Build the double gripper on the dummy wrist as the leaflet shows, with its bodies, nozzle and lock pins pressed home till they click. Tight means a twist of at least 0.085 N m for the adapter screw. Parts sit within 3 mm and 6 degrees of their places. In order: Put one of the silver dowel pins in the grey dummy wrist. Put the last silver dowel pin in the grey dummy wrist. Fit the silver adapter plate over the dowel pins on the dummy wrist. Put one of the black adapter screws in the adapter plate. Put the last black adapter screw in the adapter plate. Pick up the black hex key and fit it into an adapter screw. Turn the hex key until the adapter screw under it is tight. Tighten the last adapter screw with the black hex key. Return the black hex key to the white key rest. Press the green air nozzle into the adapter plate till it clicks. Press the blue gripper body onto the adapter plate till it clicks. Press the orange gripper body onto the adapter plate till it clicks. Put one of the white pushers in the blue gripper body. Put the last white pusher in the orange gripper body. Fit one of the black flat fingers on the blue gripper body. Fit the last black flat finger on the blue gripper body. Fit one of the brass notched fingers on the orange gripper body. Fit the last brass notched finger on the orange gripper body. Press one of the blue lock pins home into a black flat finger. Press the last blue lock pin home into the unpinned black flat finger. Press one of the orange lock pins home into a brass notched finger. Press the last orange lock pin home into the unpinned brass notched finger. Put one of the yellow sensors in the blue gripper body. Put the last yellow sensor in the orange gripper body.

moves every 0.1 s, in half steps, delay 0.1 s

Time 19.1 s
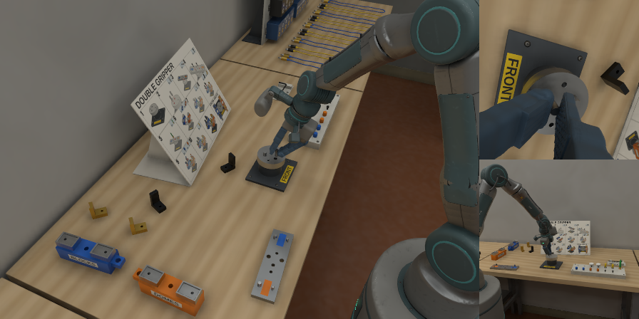C543 R528686461468594512413466536008e587560395

R500502498
R500506498
R498506500
R500506498
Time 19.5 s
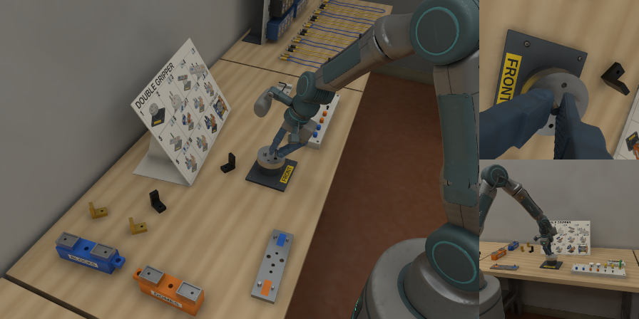C543 R528687461468594512413466536008e586560396

R500504498
R500506496
R500506498
R500506498
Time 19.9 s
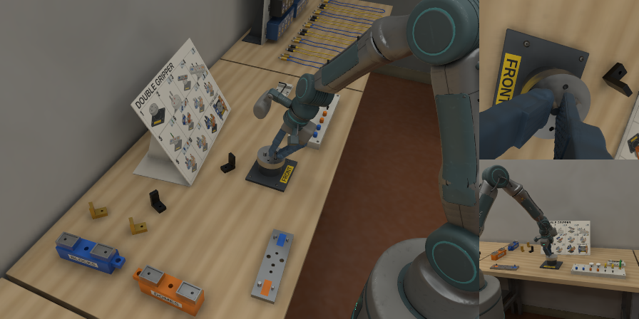C543 R528688461468594512413466536008e586561396

hold
hold
hold
R500500498
R500504498
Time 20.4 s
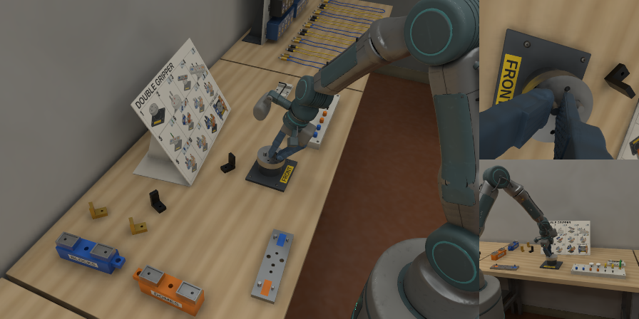C543 R528689461468594512413466536008e586561397

R500506498
R500506498
hold
hold
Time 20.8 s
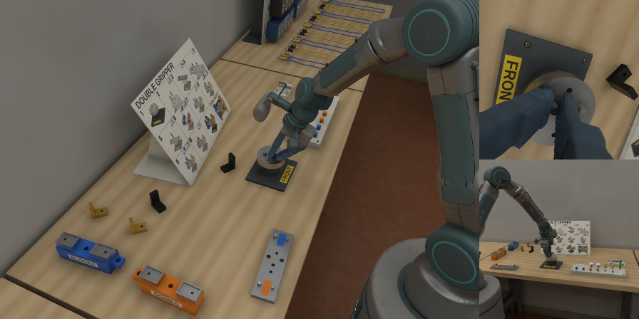C543 R528691461468594512413466536008e585562398

hold
R500498498500500500510
R500498498500500500506
hold
hold
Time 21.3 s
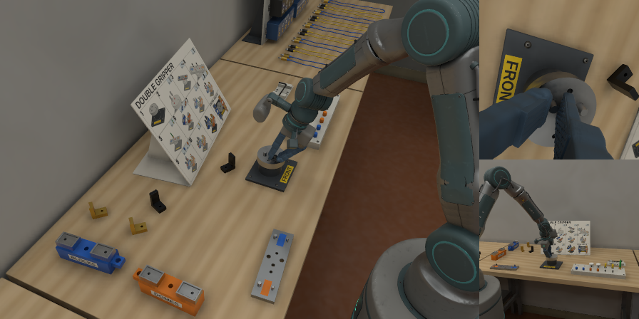C543 R528691461469594512413466536014e585562398

hold
R498496498
hold
R498496498
hold
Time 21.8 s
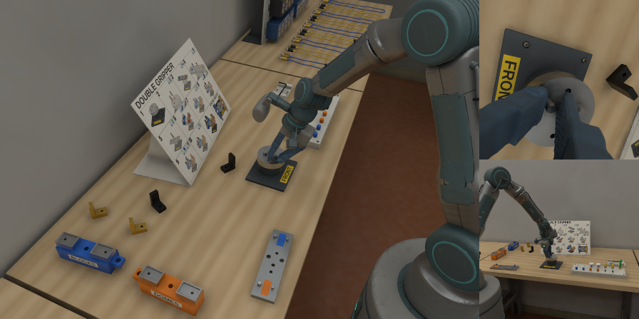C543 R527691461469594512413466536014e585562398

hold
R500484498502500502540
R500468496500500500540
R500450484500500498540
R497442468498500496540
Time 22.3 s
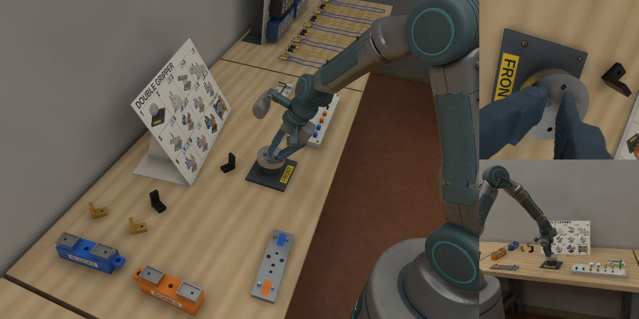C543 R527687461468594512413466536014e586561396

R492448435499498494540
R487462406497496492540
R487482390495496489540
R487496386495498487521
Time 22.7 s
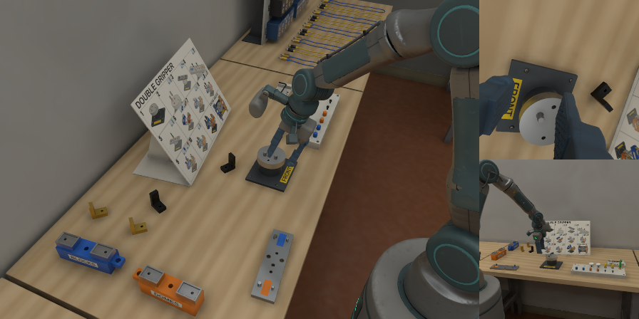C543 R526678447473596511411471535054e589555385

R487510386495496487500
R485516386493496487500
R487520388493496487500
R487524388493496487500
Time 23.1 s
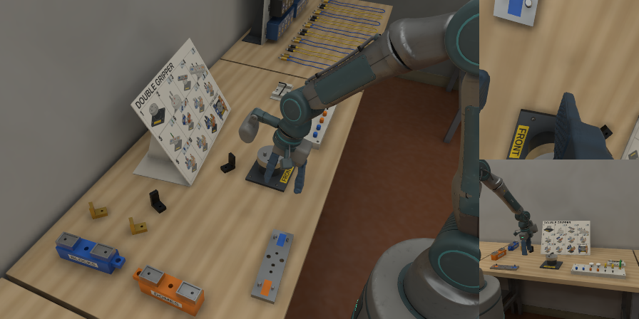C543 R523680423482598508408481535067e589552375

R489528388493496489500
R489532390493498489500
R489534392493498489500
R490536401495496489500
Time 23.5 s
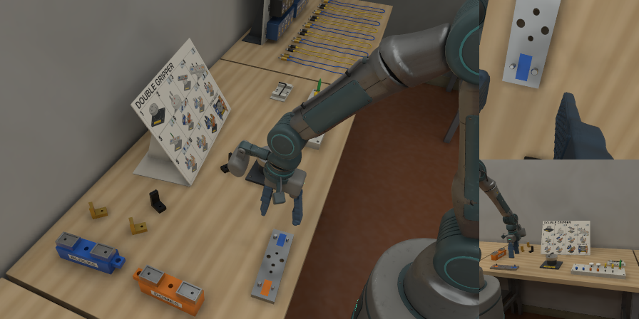C543 R521686401491599504406490533067e585552369

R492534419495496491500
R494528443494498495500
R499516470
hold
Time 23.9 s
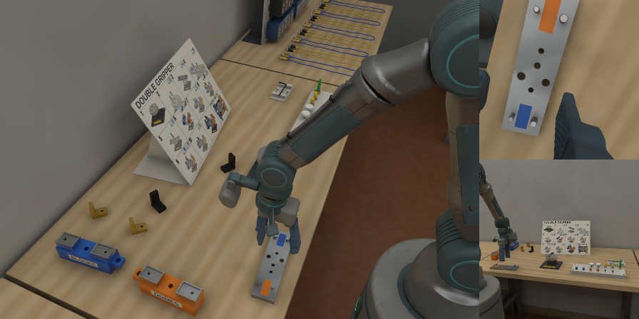C543 R519693386496600502405496532067e578554366

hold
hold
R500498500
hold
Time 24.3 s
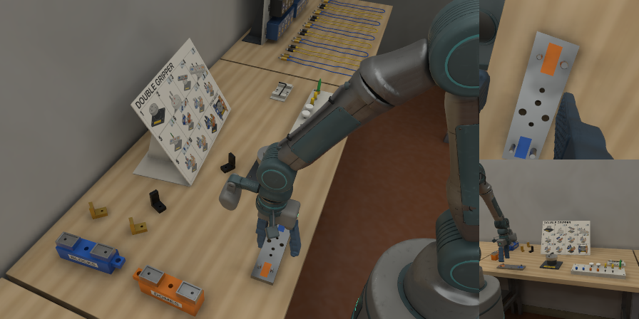C543 R519693385496600501405496532067e578554366

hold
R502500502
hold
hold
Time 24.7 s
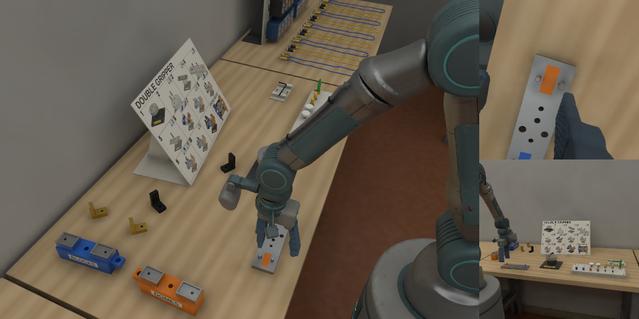C543 R519694385496600501405496532067e577555366

hold
R504496519
R506494539500502500500
R508494561
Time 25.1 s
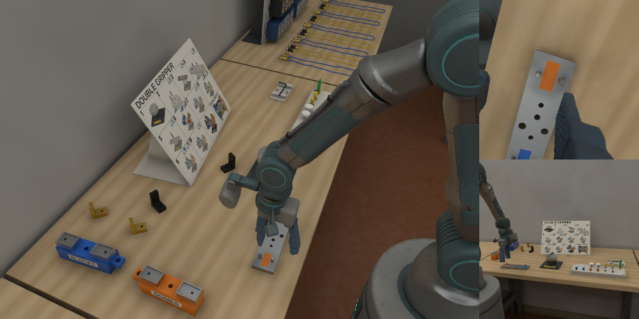C543 R519693389496600501405496532067e577555368

R509496573500502498500
R511500569500502498500
R509502553502502500500
R505500529
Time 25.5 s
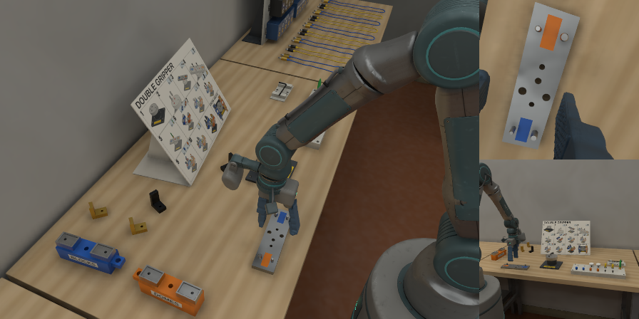C543 R520693402497600500406497533067e577556373

hold
hold
hold
hold
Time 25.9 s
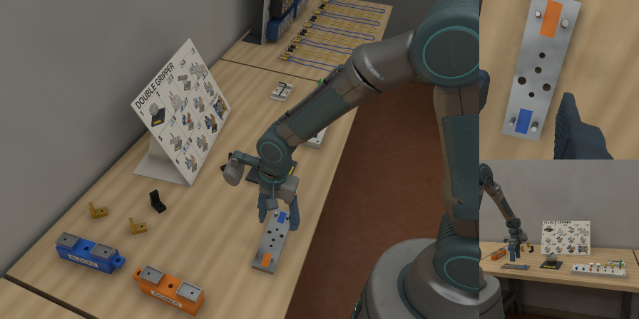C543 R520694404496600501406496534067e577556374

hold
R504498498
hold
hold
hold
